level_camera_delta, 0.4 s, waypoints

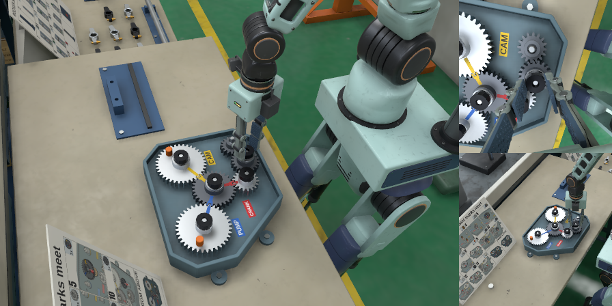R 90 727 653, 0 100 0, 71 -1 70, 33. Base. Camera 828, 5 75 65, 100 -7 0

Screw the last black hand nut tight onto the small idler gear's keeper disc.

R500500499500500501485 B500500500
